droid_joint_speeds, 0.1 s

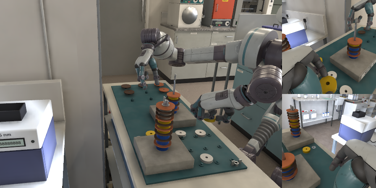R joints 56 72 1 114 91 -72 27, 661 -403 130, -5 42 -91, 99 13 1, 43, tips 21 14 153, 21 102 155, 8 55 93. L joints 108 36 -61 105 93 -68 19, 697 -49 108, -32 -28 -91, -61 79 -2, 21, tips 24 -29 133, 25 -86 135, 8 -55 84. Torso joints 272. Camera 1363 349 506, -60 -70 -39, -77 64 3

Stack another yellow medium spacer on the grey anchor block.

[-0.63, -0.02, 0.69, -0.31, 0.20, -0.11, -0.52, 0.63, 0.000, 0.000, 0.000, 0.000, 0.000, 0.000, 0.000, 0.000, 0.000, 0.29, -0.29, -0.12, 0.05, -0.41, 0.03, 0.94, 0.85, 0.000, 0.000, 0.000, 0.000, 0.000, 0.000, 0.000, 0.000, 0.000, -0.003]
